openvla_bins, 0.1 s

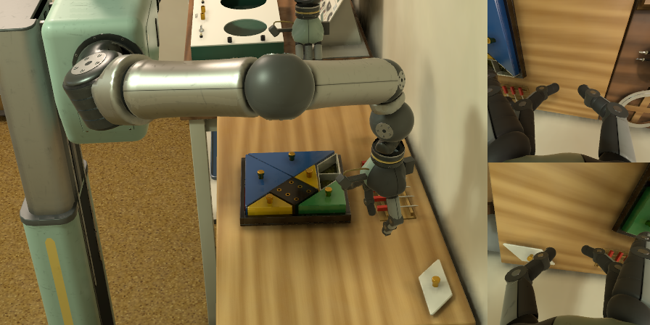R 263 108 1485, 2 78 63, -36 -58 73, 41, tips 0 -30 144, 23 100 131, 0 28 146, -23 100 132. L 162 -224 1934, 4 91 41, 1 -41 91, 29, tips 0 24 145, 23 -103 129, 0 -23 146, -23 -97 134. Camera 1036, -4 -83 -55

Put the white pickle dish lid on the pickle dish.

144 135 117 130 139 136 82 128 128 128 128 128 128 128 128 128 128 128 128 128 128 128 128 128 128 60 128 128 128 128 128 128 128 128 128 128 128 128
